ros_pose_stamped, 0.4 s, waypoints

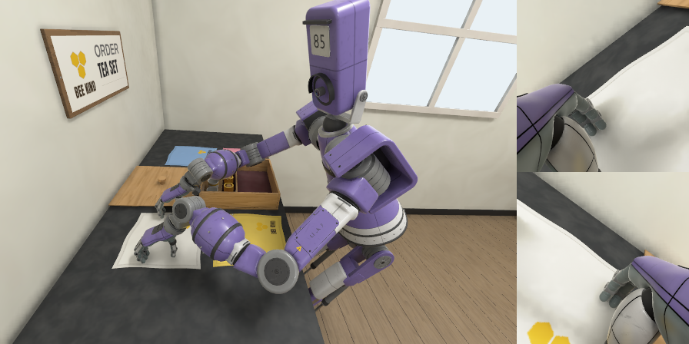R 616 -50 22, 0 0 -100, 100 0 0, 66, tips 15 6 125, 21 87 126, 4 88 125, -12 88 122. L 614 138 21, 0 0 -100, -100 0 0, 66, tips 15 -7 124, 21 -87 126, 4 -88 125, -12 -88 122. Base. Camera 399 690 648, -11 -87 -49, -99 7 10
right_pose: {position: {x: 0.6160, y: -0.0504, z: 0.0218}, orientation: {x: 0.706, y: 0.708, z: 0.001, w: 0.001}}
right_gripper: {position: 0.0664}
right_thumb: {thumb_x: 0.0151, thumb_y: 0.0063, thumb_z: 0.1246}
right_index: {index_x: 0.0210, index_y: 0.0875, index_z: 0.1255}
right_middle: {middle_x: 0.0041, middle_y: 0.0878, middle_z: 0.1253}
right_ring: {ring_x: -0.0124, ring_y: 0.0881, ring_z: 0.1216}
left_pose: {position: {x: 0.6145, y: 0.1382, z: 0.0210}, orientation: {x: 0.708, y: -0.707, z: -0.002, w: 0.000}}
left_gripper: {position: 0.0658}
left_thumb: {thumb_x: 0.0149, thumb_y: -0.0066, thumb_z: 0.1243}
left_index: {index_x: 0.0209, index_y: -0.0872, index_z: 0.1256}
left_middle: {middle_x: 0.0040, middle_y: -0.0877, middle_z: 0.1252}
left_ring: {ring_x: -0.0122, ring_y: -0.0884, ring_z: 0.1219}
base: {forward: 0.0000, left: 0.0000, turn_left: 0.000}

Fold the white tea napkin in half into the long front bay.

right_pose: {position: {x: 0.6154, y: -0.0501, z: 0.0146}, orientation: {x: 0.706, y: 0.708, z: 0.001, w: 0.001}}
right_gripper: {position: 0.0659}
right_thumb: {thumb_x: 0.0152, thumb_y: 0.0061, thumb_z: 0.1240}
right_index: {index_x: 0.0210, index_y: 0.0868, index_z: 0.1257}
right_middle: {middle_x: 0.0040, middle_y: 0.0884, middle_z: 0.1253}
right_ring: {ring_x: -0.0125, ring_y: 0.0876, ring_z: 0.1216}
left_pose: {position: {x: 0.6145, y: 0.1383, z: 0.0137}, orientation: {x: 0.708, y: -0.707, z: -0.002, w: 0.000}}
left_gripper: {position: 0.0657}
left_thumb: {thumb_x: 0.0152, thumb_y: -0.0063, thumb_z: 0.1242}
left_index: {index_x: 0.0210, index_y: -0.0862, index_z: 0.1257}
left_middle: {middle_x: 0.0039, middle_y: -0.0875, middle_z: 0.1252}
left_ring: {ring_x: -0.0123, ring_y: -0.0882, ring_z: 0.1219}
base: {forward: -0.0001, left: 0.0000, turn_left: 0.000}
